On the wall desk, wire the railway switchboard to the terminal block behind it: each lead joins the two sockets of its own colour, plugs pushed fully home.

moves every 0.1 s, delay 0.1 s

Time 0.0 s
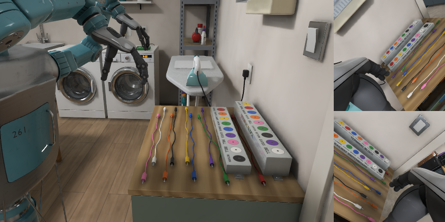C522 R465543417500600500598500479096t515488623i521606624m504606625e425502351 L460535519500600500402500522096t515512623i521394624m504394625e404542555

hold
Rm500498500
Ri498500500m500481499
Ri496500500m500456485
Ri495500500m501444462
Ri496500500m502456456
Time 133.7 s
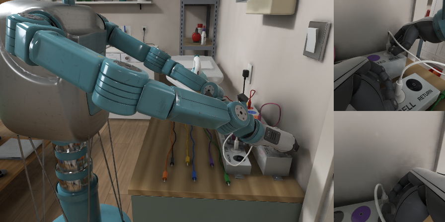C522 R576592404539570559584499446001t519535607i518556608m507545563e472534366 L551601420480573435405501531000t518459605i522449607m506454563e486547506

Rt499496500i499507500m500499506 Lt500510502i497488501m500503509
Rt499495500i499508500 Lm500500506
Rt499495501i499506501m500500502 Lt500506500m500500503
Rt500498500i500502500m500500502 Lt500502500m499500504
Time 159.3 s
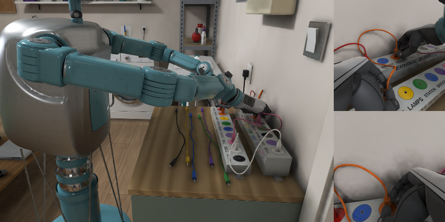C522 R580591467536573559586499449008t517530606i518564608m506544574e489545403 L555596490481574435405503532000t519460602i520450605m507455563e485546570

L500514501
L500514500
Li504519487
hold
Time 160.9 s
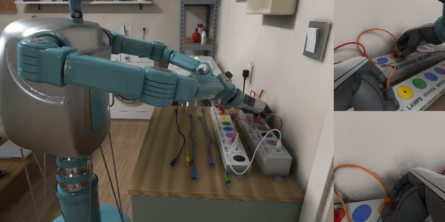C522 R581591467536573559586499449008t517530606i518564608m506544574e489545403 L555596490481574435405503532000t519460602i520450605m507455563e484547570

hold
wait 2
Rt500499500i500501500 L499509502t502482491i504516489
R501501500 L500503501t500493498i501505497m500501505
R500500500 L500502501t499505503i498491502m499499507
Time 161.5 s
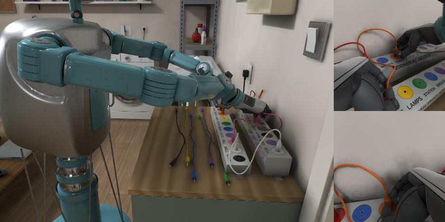C522 R581591467536573559586499449009t517530606i518564608m506544574e489545403 L555596490480574436405502532000t519460602i520450605m507455563e485546570

R500499501 L500502501t499510505i498486503m500501506
R501499500 Lt499512505i498484502m500500506
R500498499 L500499501t499512504i498489501m500500503
R498494496 L501494503t499504500i499497500m500500504
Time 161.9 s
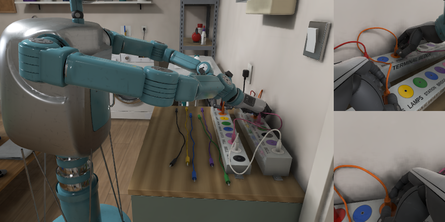C522 R581591467535573559586499449010t517530606i518565608m506544574e490544402 L555597491479574436405501532009t518470607i518436608m507456571e485546570

R495489492 L502489507t500500499
R490481487 L502483511i500502500
R484475482499500501500 L499478513501500500500t500498499
R475474476494500503500 L494474516507499499500e494473514
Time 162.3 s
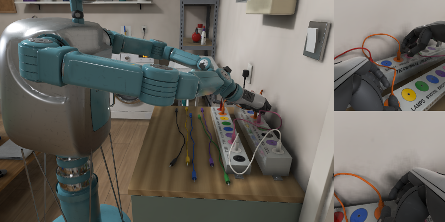C522 R577585463535573559586499449010t517530606i518565608m506544575e490542396 L556591494480574436405501532011t518472607i517435608m507456574e484544572

R466475470488500506500 L488473519513498497500
R458479468483499509500 L479474522518497496500
R452484466479499511500 L471478523522496496500
R446489463476500513500 L464483523525496495500
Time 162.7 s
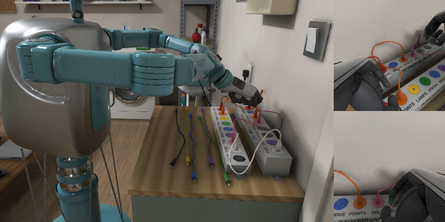C522 R559574448527588540586497450010t517530606i518565608m506544575e486528379 L547579505487589456404499528010t518471606i518435608m507456574e477527582

R442495461474500514500e491467484 L459489522528496495500
R440501462473500515500e492472489 L456496522530495495500
R440506462472500515500 L455503521530495494500
R441511463471500515500 L455511518531495494500
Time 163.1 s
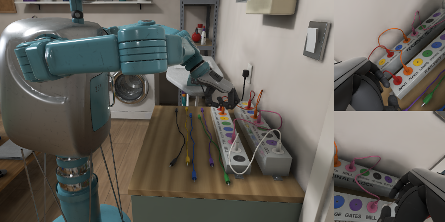C522 R536574432511599509587495450010t517530606i518565608m506544575e483518373 L532577514496599490402498521010t518471606i518435608m507456574e471521586

R442516465470500516500e500483506 L457518516531494494500
R446523468471500516500e503476520 L462524513531494494500e528498477
R451528471472501515500e506474532 L468530510530495495500e538503466
R459532475474501513500e511492536 L475532507528496496500e542512456
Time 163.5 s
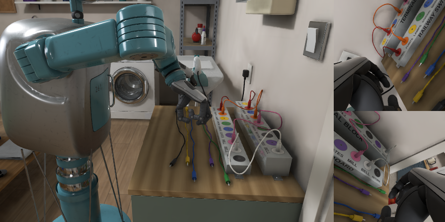C522 R512581416490594468588494453010t517530606i518565608m506544575e482511375 L515584523506594533401502513010t518471606i518435608m507456574e476520582

R467535480476501512500e514510537 L481534505526496496500e541520450
R476537486479501511500e515522536 L488531502523496496500
R485534492482500510500 L493527500519497496500e526523454
R492528497488500507500 L496522500514498498500e519512462
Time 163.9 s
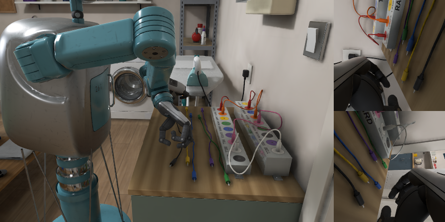C522 R498595407475576440588493454010t517530606i518565608m506544575e488512390 L508597526509576564400506508010t518471606i518435608m507456574e492527563

R497521499493500504500 L498515500509498499500e512504471
R499511499 L500507500e506498485
R499503500499500500500 L499503500501500500500e502499495
hold
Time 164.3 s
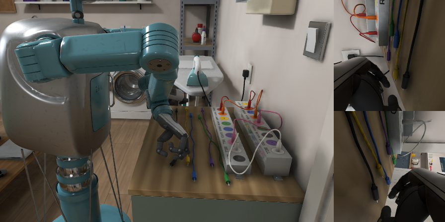C522 R497602407471568433589493454010t517530606i518565608m506544575e490521398 L508602527510568573400507506010t518471606i518435608m507456574e497530550

L500500500
R501502501 L500501498
R506508506 L500508489
R510515512 L499516481e507512476
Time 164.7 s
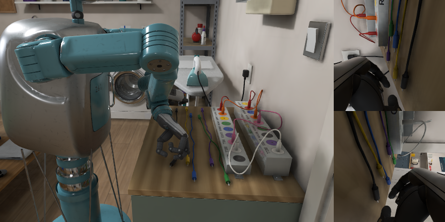C522 R497603407471568433589493454010t517530606i518565608m506544575e490521398 L508602526510568573400507507010t518471606i518435608m507456574e497530550

R508516509 L499517485
R503513503 L500513494
R500509500 L500509499
R499506500 L500505500
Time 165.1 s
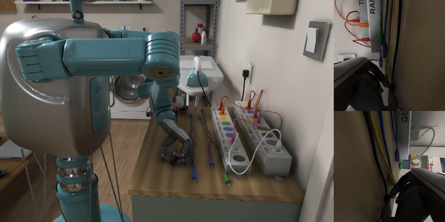C522 R500609410471568433589493454010t517530606i518565608m506544575e491526402 L507609521510568573400507507010t517471606i518435608m507456574e499535543

L500503500
hold
Rt502499502 Lt502501501
Rt503498502
Rt502501502i500497500 Lt502500501i500503500
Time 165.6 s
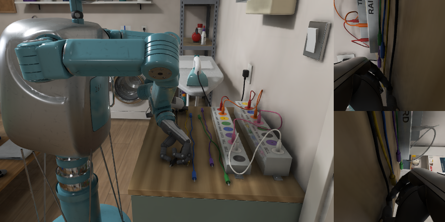C522 R499609410471568433589493454009t516530605i518565608m506544575e491527402 L507609521509568573400507507009t516470605i518435608m507456574e499536543

Rt502504501i501495500 Lt502497501i500505500
R500503499 L500502501t502496501
Ri501495500 Li501505500
Ri501495500 Li501505500
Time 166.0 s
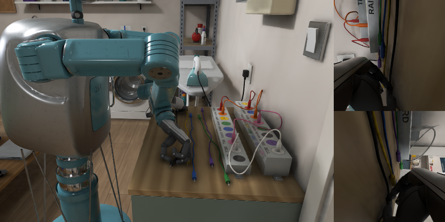C522 R499609410471568433589493454005t516532606i518562608m506544574e491527402 L507609521510568573400507507006t516469606i518438608m507456574e499536543

Ri501495500 Lt502498500
Rt501502501i500495500 Lt502498500i501505500
Rt501498500i500494499 L500503501t501497500i500505500
Rt501500499i500498498m500500499 Lt501501500i500501499
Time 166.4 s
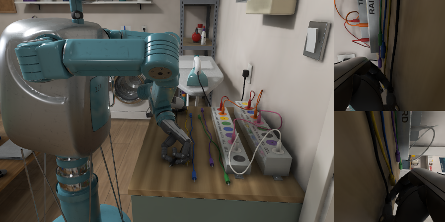C522 R500609410472569433589492454002t516534606i518559609m506544574e491526402 L507609521510568573400507507002t517466606i518441608m507456574e499536543

Rt502503498i501496497m500500497 Lt501499499i500503498m500500499
Rt502507497i501494496 Lt502496498i501505497m500500497
Rt502506498m500500497 Lt502495498i501507497
Ri501493497m500500497 Lm500500497
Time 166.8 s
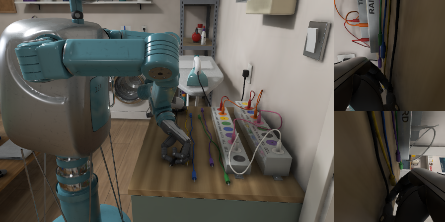C522 R500609410471568433589492454002t517534605i518558607m506544572e491527402 L507609521510568573400507507001t517465605i518442607m507456573e499536543

Rm500500497 Lt501494498i501507497m500500497
Rm500500497 Lm500500497
Lt502494498m500500497
Rm500500497
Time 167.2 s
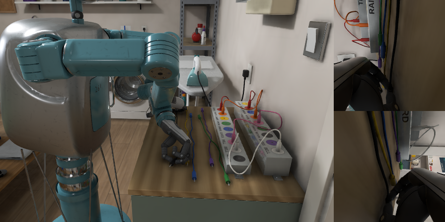C522 R500609410471568433589492454001t517535605i518558607m506544568e491527402 L507609521510568573400507507001t516465605i518442607m507456569e499536543

R500500502 L499499499m500500497
R501495504 L499495496
R504489507t501506498m500500497 L502486488e503487489
R506483509t501504498i501495498 L505478480499500500500t500496498i501505498m500500497e504478480
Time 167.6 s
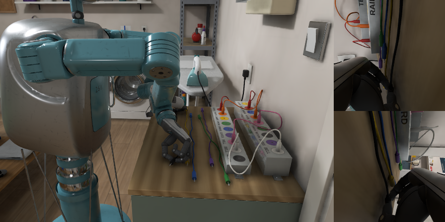C522 R501607412471568433589493454001t518534606i518558607m506544565e491525403 L508606518510568573400507507001t518465606i518442608m507456565e500534541

R509479509505499499500t500502499i501497499m500501498 L510473473494499499500t500498499i501503499m500499498e504465480
R513477507511497497500 L515472469489498498500e501460481
R516475505515497496500m500500501 L520471465485497498500m500500501e498464491
R519473503517497495500i500497499 L524471463482496498500e497476502
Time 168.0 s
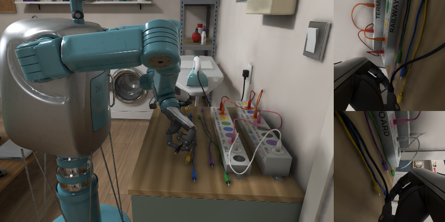C522 R505599415475576440590495456002t518534606i519558608m506545563e490519400 L512596507510575565401509504002t518466606i519442608m507455563e501522534

R522472501520496494500 L529471462479496497500e497485507
R524472498522496494500 L533471460478496496500t500497499e497487504
R526471495524496494500 L535470458476496496500t500496498i500504498
R528472494525495493500 L536471456475495496500m500499499
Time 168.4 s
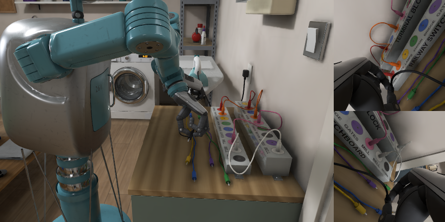C522 R515587416484592464592500460002t518534606i518558608m506544565e485508384 L525584489509591539401513494001t517466606i519442608m507456565e499514535

R530473493525495492500 L539472456474495495500t500495497i500505497
R530474492525494492500t500503499i501496498 L543473455473494496500t500494497i501506497
R531477489525493491500t500504498m500501499 L543475455472493497500t500493497m500500499
R533479487526494491500t500505498i501495497 L542478454473494496500
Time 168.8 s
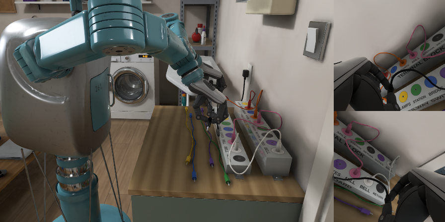C522 R528576414496600501594504468002t518534606i519557608m506544565e473506362 L542573468514599503403514482002t517466606i518443608m507455564e499514534

R535484485525495491500i501494497 L543480455474494496500i502507497
R535491485525496492500t500506497m500500499 L543484456474495496500
R532505486524496493500 L543489457475496496500
R527518488522496493500t500507497i501492497 L542495458477496496500e500517468
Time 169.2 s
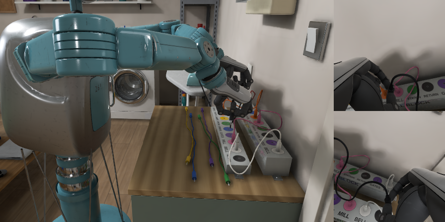C522 R543570409506593537597503476002t517534606i519557608m506545563e463513349 L560564447519592467405509470001t517465606i520443608m507455563e501520526

R518528491520496494500i501492496e495526492 L539505461479496496500
R509533495518497495500e497524495 L534516466481496496500
R504533498516497495500 L524529477484496496500
R501530500513498496500i501494496 L513539487487497497500
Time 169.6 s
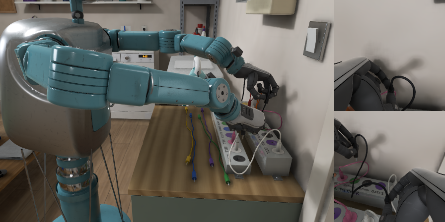C522 R550581407511578562598501482002t517534606i518557609m506545563e460524345 L576566431526578443407503462001t516465606i520443608m507455563e500528511

R500526500507499498500t501504498i501496497 L506541494493499498500
R500521500503500499500i501496498 L502535497497500499500t502494497i500506496
R501516500m500500501 L500527499t501496499i499504498
R500513500t501503499m500500502 L499521500t501497499i499503498
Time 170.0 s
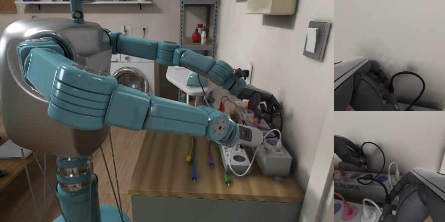C522 R550591407512571569599499484002t517534606i518557608m506545563e460532345 L578581428528571436408501461001t517465606i519443608m507455563e498539507

R500508501 L500513500i500504498m500500501
R500504500 L500506500
Lm500501502
hold
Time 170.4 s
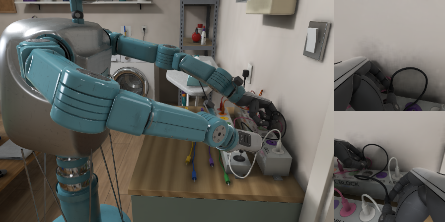C522 R550594407512571569599499484002t517534606i519557608m506545565e461534346 L578586428528571436408501461002t517466606i518443608m507455564e497543506

hold
R498502500 L499502500499499499500
R496504500 L498504500
R497505499 L498505500
R499504499 L499504500e500499501
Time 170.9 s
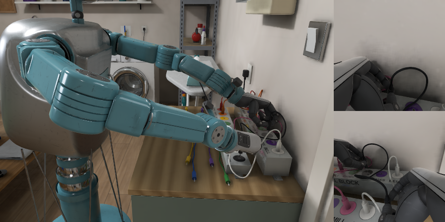C522 R549594407512571569599499484002t517534606i519557608m506545565e460534346 L578587428529571435408501460001t517466606i518443608m507456565e497544506

R500504500 L500505500e499499500
R500504501 L500504500
hold
R500501500 L500502500
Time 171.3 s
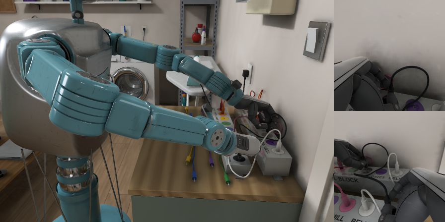C522 R549596407512571569599499484002t518534606i519557608m506545565e461535346 L578589428529570435408501460001t517466606i518443608m507456565e497544506

hold
L500501500
Rt501505498i501495497 Lt501494497i501506497
R500502500t501509496i501492495m500499501 L500501500t501489494i502511494m500500501
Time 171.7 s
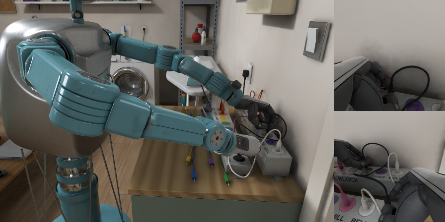C522 R549596407512571569599499484002t518534606i519557608m506545565e461535346 L578589428529571435408501460001t517466606i518443608m507456565e497544506

Rt501512494i502488493m500499500 L500502500t502484491i503515491
R500503500t501514493i502487492m500500499 L500503500t501488494i502512493m500499499
R500504500t501516491i503485490m500501498 L500504500t502485492i503514492m500499498
R500504500t502518490i503483489 L500505499t502483490i503516490
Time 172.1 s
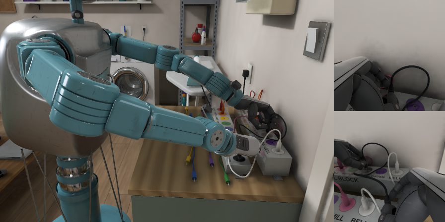C522 R549596407512571569599499484001t518534606i519557608m506544565e461535346 L578589428529570435408501460001t518466606i518443608m507456565e497544506

R500505500t502521488i501481487 L500506499t502480488i504518488m500500498
R500507500t504523486i503479485m500500499 L500507499t503478486i505520486
R500508499t504525483i505477483 L500508500t503476484i505522484
R500509499i505477482 L500509499t503475483i505523483
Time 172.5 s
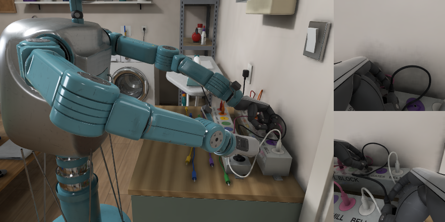C522 R549597407513571569599498484002t517534607i519557608m506545563e461536346 L578589428530570435408502460001t518466606i519443608m507455563e497545506

R499507499t504526482 L500507499
hold
hold
R499507499
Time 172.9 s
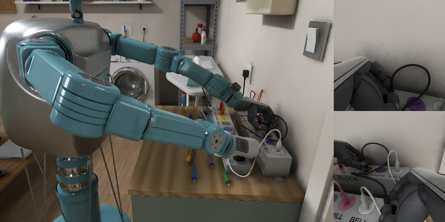C522 R549598407513571569599498484002t518534607i519557608m506545563e461536346 L578590428530570435408502460001t519466607i519443608m507455563e496545505

R499507498
R499508498 L500508499
R499509498 L500509499
R499510498 L500510499
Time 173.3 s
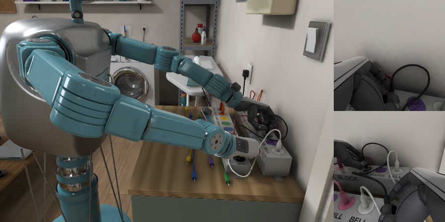C522 R549598407513571569599498484002t518534607i519557608m506545563e461536346 L578590428530570435408502460001t519466607i519443608m507455563e496545505

R499512499 L500511499e497510498
R499511500 L500511498
R499512500 L500511498
hold
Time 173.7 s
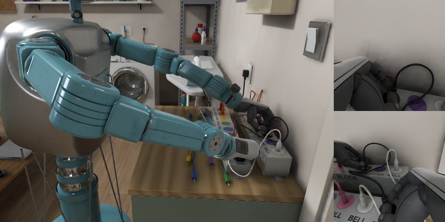C522 R549598406513571569599498483001t518535607i519556608m506545563e461536346 L578591428530570435408502460001t519465606i519443608m507455563e496547505

hold
R499511500 L501508498
R499510499 L500506498
L500506498
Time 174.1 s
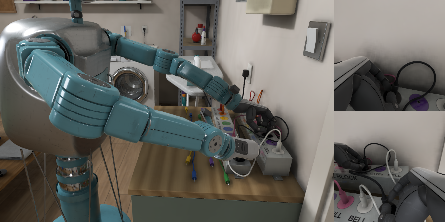C522 R549598406513571569599498483001t519535607i519556607m506545563e461536346 L577593429530570435409502460000t518465606i519444608m507455563e496548506

R499511499 L500506498
R499513499 L500508498
R499514499e500508501 L500509498
R499513500e500508501
